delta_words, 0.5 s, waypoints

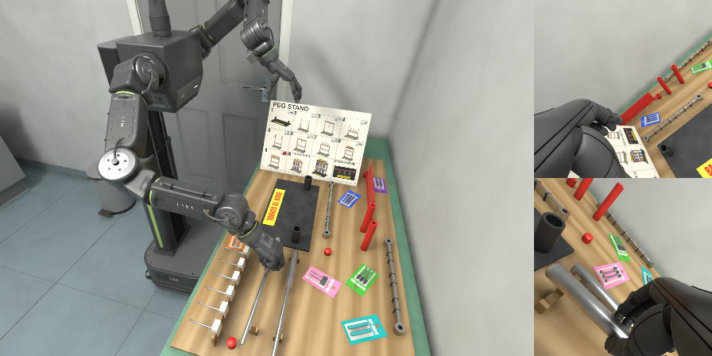R 32 630 441, 1 100 -9, 97 -3 -22, 14, tips 14 25 104, 19 52 105, 5 51 106, -8 34 48, -18 34 43. L 62 320 855, 0 100 0, -98 0 21, 81, tips 13 10 103, 18 -89 104, 3 -90 105, -11 -90 102, -24 -88 86. Base. Camera 706, 2 60 80, 100 -4 0

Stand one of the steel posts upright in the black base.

R right 23 up 52 away 39 tipnear 22 ccw 8 tipright 2 close 14t501518494i499491497m500491496r500501499l500501499 L right 0 tipaway 0 B500500500
